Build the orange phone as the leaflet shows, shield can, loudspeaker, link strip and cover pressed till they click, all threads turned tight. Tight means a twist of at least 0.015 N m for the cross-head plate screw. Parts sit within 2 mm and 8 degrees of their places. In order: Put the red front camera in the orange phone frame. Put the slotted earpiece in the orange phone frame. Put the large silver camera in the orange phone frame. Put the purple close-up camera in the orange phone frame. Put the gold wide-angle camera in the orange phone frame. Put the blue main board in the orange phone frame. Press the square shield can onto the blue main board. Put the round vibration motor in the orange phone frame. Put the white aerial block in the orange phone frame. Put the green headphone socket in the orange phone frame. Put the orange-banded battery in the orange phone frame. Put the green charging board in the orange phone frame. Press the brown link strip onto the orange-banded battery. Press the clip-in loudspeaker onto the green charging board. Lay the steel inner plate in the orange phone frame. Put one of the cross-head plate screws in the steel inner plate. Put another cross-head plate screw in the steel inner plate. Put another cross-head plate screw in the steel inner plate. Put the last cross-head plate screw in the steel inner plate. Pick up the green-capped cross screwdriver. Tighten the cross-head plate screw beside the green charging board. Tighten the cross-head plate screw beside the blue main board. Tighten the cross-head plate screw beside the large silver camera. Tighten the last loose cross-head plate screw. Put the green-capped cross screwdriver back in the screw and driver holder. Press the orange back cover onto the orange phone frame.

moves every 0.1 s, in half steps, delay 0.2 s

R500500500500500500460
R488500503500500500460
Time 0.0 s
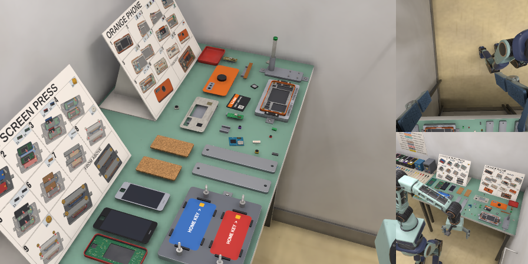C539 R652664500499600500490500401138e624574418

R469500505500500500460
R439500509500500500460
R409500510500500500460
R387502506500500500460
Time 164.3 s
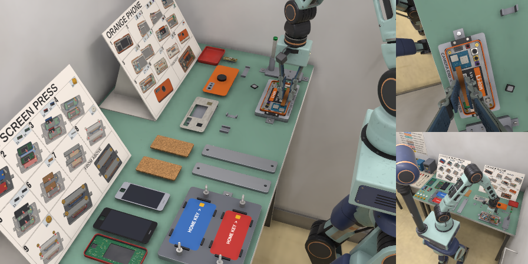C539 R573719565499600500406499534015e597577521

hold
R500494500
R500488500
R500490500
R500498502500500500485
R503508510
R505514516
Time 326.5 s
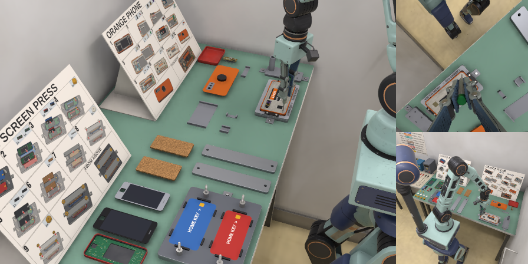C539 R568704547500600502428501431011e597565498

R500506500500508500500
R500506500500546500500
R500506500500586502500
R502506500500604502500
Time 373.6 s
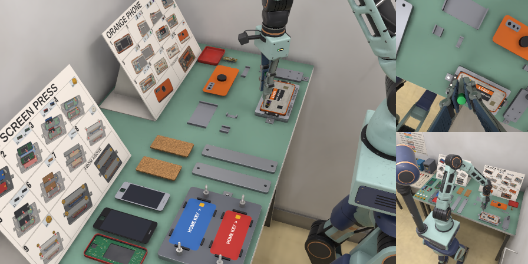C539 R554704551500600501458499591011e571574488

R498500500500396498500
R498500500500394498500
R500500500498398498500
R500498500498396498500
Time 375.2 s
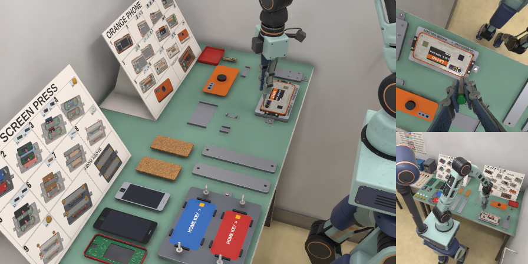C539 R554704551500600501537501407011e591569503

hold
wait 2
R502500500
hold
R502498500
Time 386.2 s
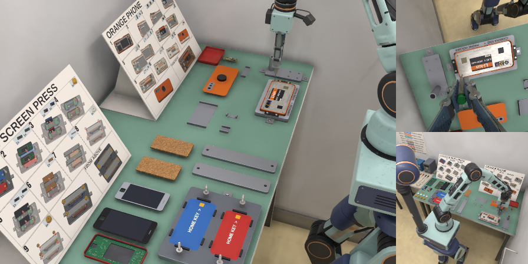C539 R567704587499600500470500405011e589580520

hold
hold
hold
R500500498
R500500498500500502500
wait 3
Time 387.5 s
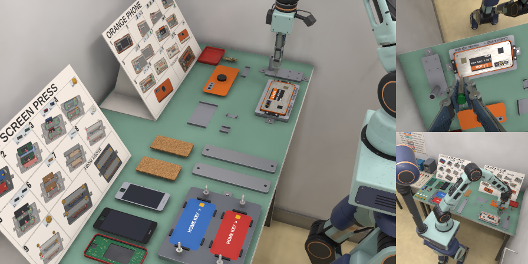C539 R567704586498600500470499405011e589580521

R500506500500582500500
R500506500500600500500
R500506500498604500500
R500506500498606500500
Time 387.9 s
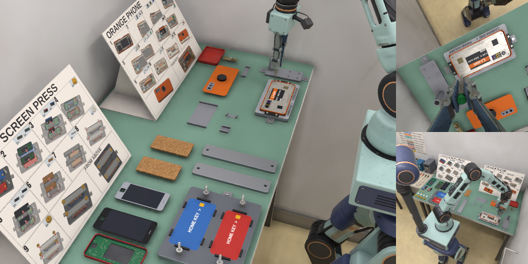C539 R567705586498600500442499419011e587580520

R500506500498604500500
R500506498500606498500
R500506498498606498500
R500506498498604500500
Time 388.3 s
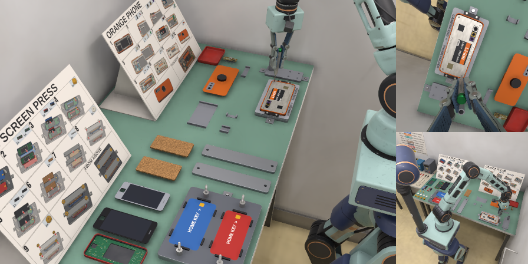C539 R567705586497600500401497484011e581582517

R500506498498602500500
R500506498498602500500
R500506498498604500500
R500506498498606500500e457522484
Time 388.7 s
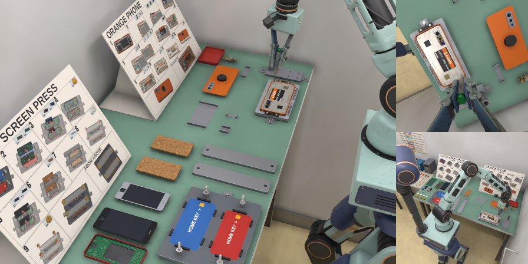C539 R567705586497600500419498559011e574584515

R500506498498604498500
R500506498498602498500
R500506498498596498500
R500506498498560500500
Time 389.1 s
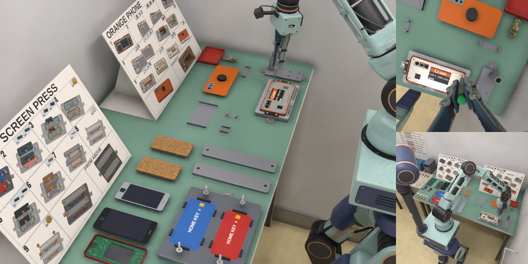C539 R567705586497600500484499599011e566588512

hold
R500506498500504498500
hold
hold
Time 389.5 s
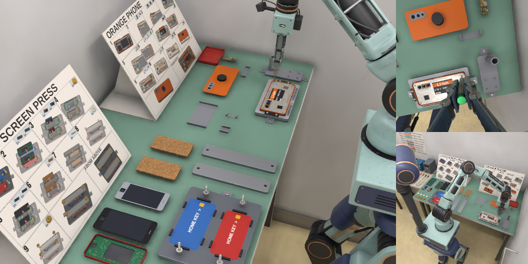C539 R567705586497600500530500595011e563590510

R500500500498500500500
R500494500498494500500
R500492500500456500500
R500496500500416500500
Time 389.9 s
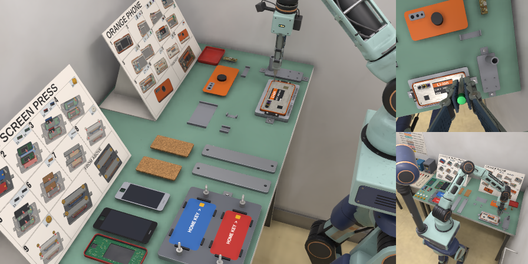C539 R567705586498600501530500595011e562590510

R502500500500398500500
R500500502502398500500
R500498500502396500500
R500498500502396500500
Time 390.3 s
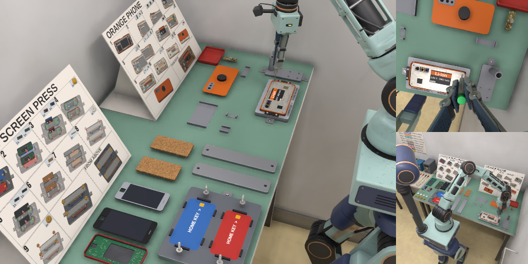C539 R567705586498600500478500598011e567587512

R500500500500394500500
R500500500500398498500
R498498500502396500500
R498498500502396500500e525492510
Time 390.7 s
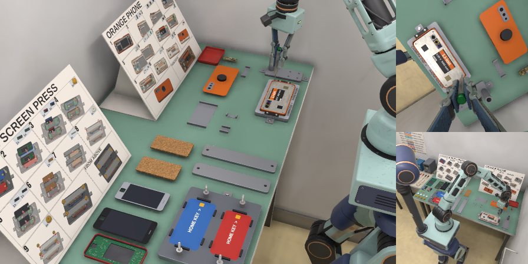C539 R567704586498600500415498553011e575583514

R502500500500394500500
R500500500500396500500
R500500500502398500500
R500500500502396500500
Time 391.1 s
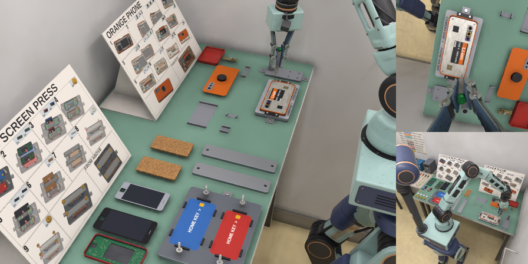C539 R567704586498600500403498475011e581581517

R500500500500396498500
R500498500500402498500
R500500500500440500500
R500500500500480502500
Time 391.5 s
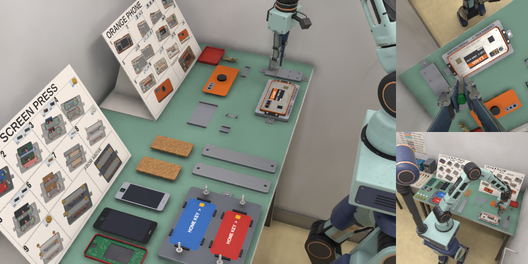C539 R567704586498600500441499419011e587580520

hold
R500500500500500500500
hold
R500500500502500500500
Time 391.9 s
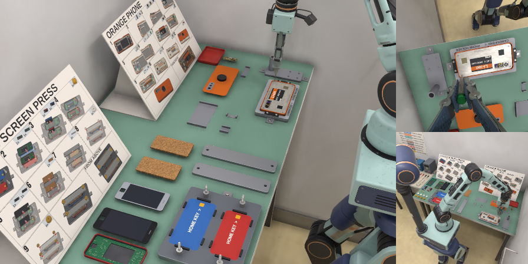C539 R567704586498600500474499403011e590579521

hold
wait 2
R500502500
R500506498
R500508498
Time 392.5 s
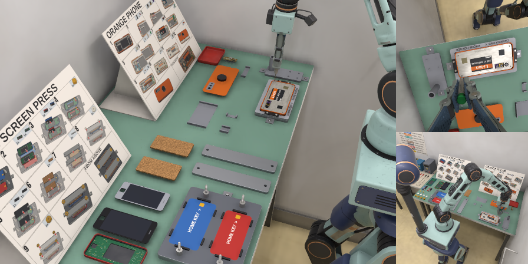C539 R567704586498600501474500403011e590579520

R500508500500508500500
R500506500500546500500
R500506500500580500500
R500506500500562500500
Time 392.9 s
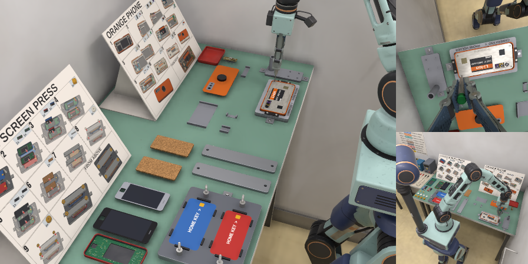C539 R567705586498600501472500404011e589579521

R500506500500524500500
hold
hold
hold
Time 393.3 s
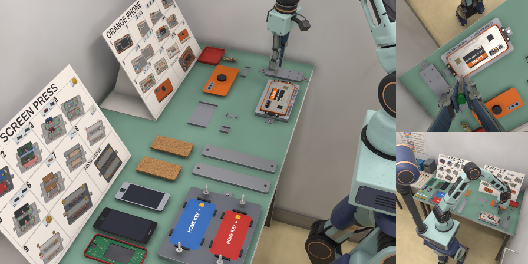C539 R567705586498600501438499422011e586580519

R500506500500508500500
R500506500498548500500
R500506500498590502500
R500506500498608500500
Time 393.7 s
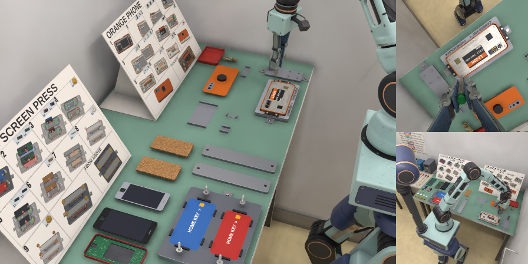C539 R567705586497600501432499427011e586580519

R500506500498610500500
R500506500498612500500e459514484
R500506498500604500500
R500506498500564500500
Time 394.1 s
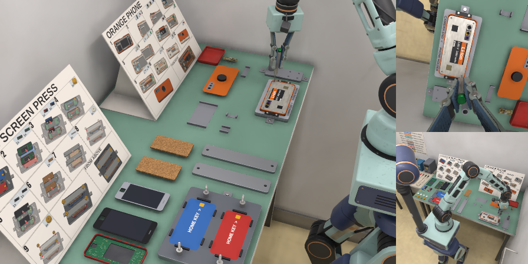C539 R567705586497600500400497497011e580581517

R500506500498522500500
hold
hold
R500506498500542500500
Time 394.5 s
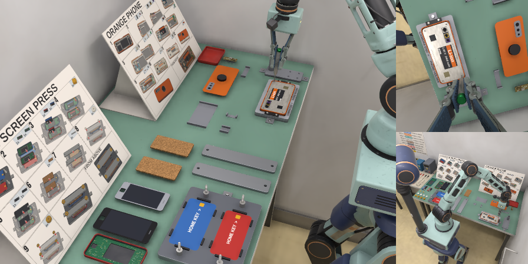C539 R567705586497600500407497536011e576583515

R500506498500582500500
R500506498498596500500
R500506498498598500500
R500506498498598500500
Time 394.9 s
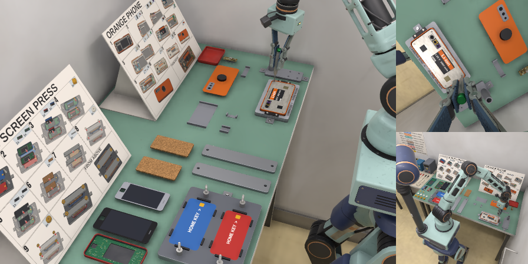C539 R567705586497600501427497568011e573584514

R500506498498596500500
R500506498498596500500
R500504498498590500500
R500498498498558500500
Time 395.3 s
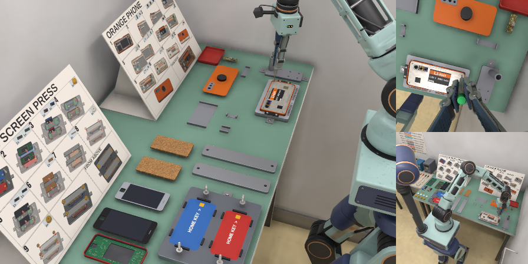C539 R567705586497600501491499600011e567587511

R500494498498514500500
R500492500500460500500e508492501
R500496500502418500500
R500500500502400498500
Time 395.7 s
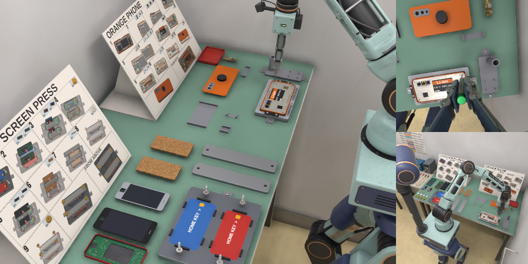C539 R567705586498600500519500598011e564589510

R500500500502394498500
R500500502502396500500
R500498500500398500500
R500498500500398498500
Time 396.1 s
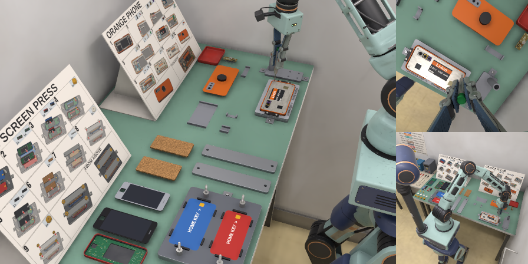C539 R567704586498600501446498584011e569585512

R500500500502396498500
R498500500502396500500
R500500500500396500500
R500500500500396498500
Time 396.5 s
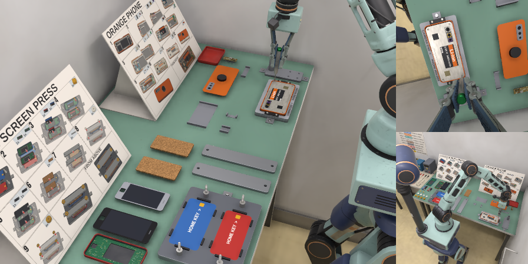C539 R567704586498600501405498531011e576582515

R500500502502396498500e523494508
R500498500502396500500
R500498498500396500500
R500498500502398500500
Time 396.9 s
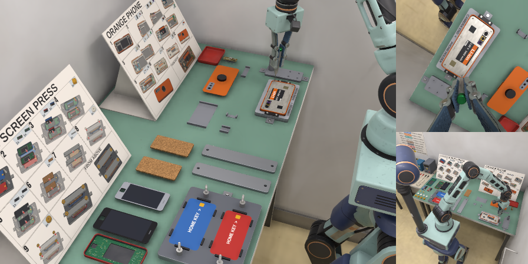C539 R567704586498600501417499444011e583580517

R498500500502402498500
R500500500500438498500
R500500500500480500500
hold
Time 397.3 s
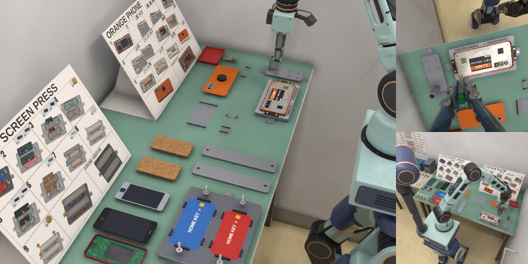C539 R566704586498600501475500403011e589579520

R500500500
hold
hold
hold
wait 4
